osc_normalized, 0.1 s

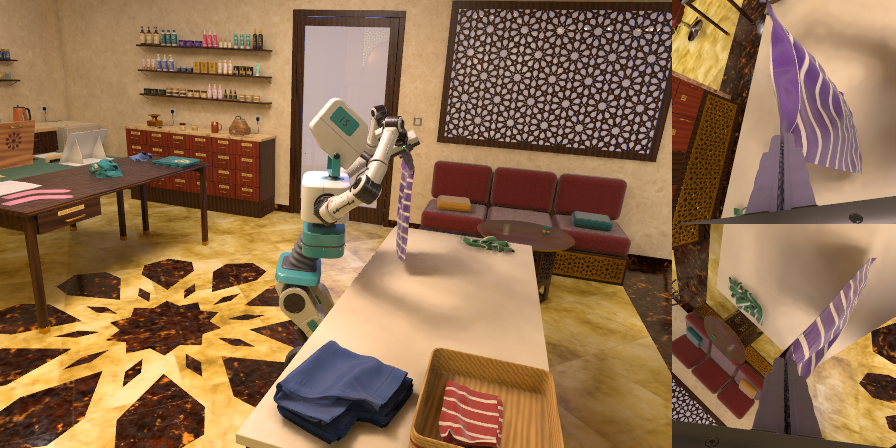R 387 -135 495, 40 59 -70, -87 0 -50, 2. L 388 136 496, 41 -59 -70, -86 0 -50, 2. Base. Camera 32 -2131 857, 3 95 -30, 100 -1 5

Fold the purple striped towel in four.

[-0.004, 0.000, -0.001, 0.000, 0.000, 0.000, 0.95, -0.006, 0.000, -0.001, 0.000, 0.000, 0.000, 0.95, 0.000, 0.000, 0.000]
